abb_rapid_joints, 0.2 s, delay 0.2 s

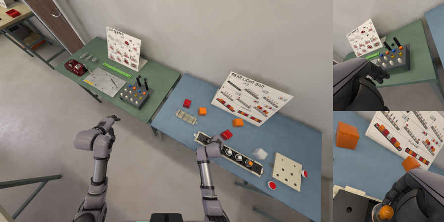R joints -18 -3 100 -34 -59 59, 352 -328 53, 0 0 -100, 66 -75 0, 19, tips 11 29 124, 22 62 126, 5 63 124, -12 43 56, -28 40 51. L joints -10 14 132 10 -84 10, 401 310 232, 0 0 -100, -100 0 0, 96, tips 15 12 123, 26 -105 124, 5 -106 125, -16 -106 122, -40 -102 103. Torso joints 652. Base. Head 0 66. Camera 220 0 892, 41 0 -91, 0 -100 0
T_ROB_R: MoveAbsJ [-17.7,-2.8,99.9,-33.8,-59.3,58.7], vmax, fine, tool0;
T_ROB_R: g_MoveTo 19.2;
T_ROB_R: Set_thumb [10.6,28.7,124.4];
T_ROB_R: Set_index [21.8,62.5,125.8];
T_ROB_R: Set_middle [5.0,63.5,124.4];
T_ROB_R: Set_ring [-11.8,42.7,55.6];
T_ROB_R: Set_little [-27.7,39.9,51.1];
T_ROB_L: MoveAbsJ [-10.5,14.3,131.8,9.7,-83.6,9.6], vmax, fine, tool0;
T_ROB_L: g_MoveTo 96.0;
T_ROB_L: Set_thumb [15.0,12.0,123.1];
T_ROB_L: Set_index [25.9,-105.5,124.4];
T_ROB_L: Set_middle [5.0,-106.2,125.3];
T_ROB_L: Set_ring [-16.1,-106.3,121.7];
T_ROB_L: Set_little [-39.7,-102.0,103.2];
Set_torso [652.0];
Set_base [0.0,0.0,0.0];
Set_head [0.0,65.8];

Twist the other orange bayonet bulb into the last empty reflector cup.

T_ROB_R: MoveAbsJ [-17.9,-2.8,101.4,-33.4,-60.9,57.9], vmax, fine, tool0;
T_ROB_R: g_MoveTo 27.6;
T_ROB_R: Set_thumb [11.3,23.2,124.2];
T_ROB_R: Set_index [22.5,68.7,125.5];
T_ROB_R: Set_middle [5.0,69.8,124.7];
T_ROB_R: Set_ring [-11.7,42.2,57.6];
T_ROB_R: Set_little [-27.6,39.4,52.6];
T_ROB_L: Set_thumb [15.0,11.9,123.1];
T_ROB_L: Set_index [25.9,-105.4,124.4];
Set_base [0.0,-0.1,0.0];
